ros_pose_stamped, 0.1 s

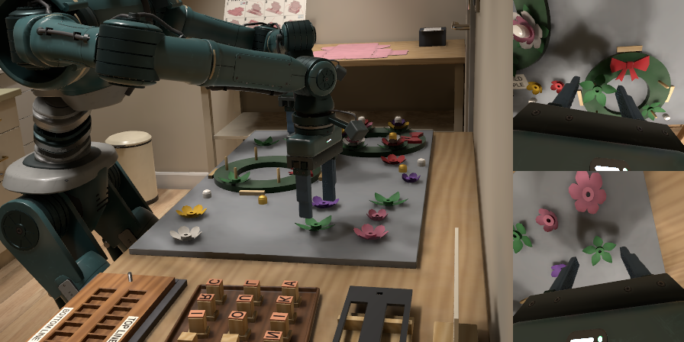R 508 -211 58, 0 0 -100, -29 -96 0, 76. L 422 130 83, 0 0 -100, -30 -95 0, 66. Base. Camera 702 -1291 453, -25 92 -29, 97 24 -7
right_pose: {position: {x: 0.5081, y: -0.2114, z: 0.0585}, orientation: {x: -0.989, y: 0.149, z: 0.001, w: 0.001}}
right_gripper: {position: 0.0762}
left_pose: {position: {x: 0.4221, y: 0.1298, z: 0.0834}, orientation: {x: -0.988, y: 0.153, z: -0.001, w: 0.001}}
left_gripper: {position: 0.0662}
base: {forward: 0.0000, left: 0.0000, turn_left: 0.000}

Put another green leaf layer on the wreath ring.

right_pose: {position: {x: 0.5139, y: -0.2161, z: 0.0546}, orientation: {x: -0.986, y: 0.164, z: -0.001, w: 0.000}}
left_pose: {position: {x: 0.4096, y: 0.1342, z: 0.0773}, orientation: {x: -0.986, y: 0.167, z: 0.001, w: -0.003}}
left_gripper: {position: 0.0660}
base: {forward: -0.0001, left: -0.0001, turn_left: 0.000}
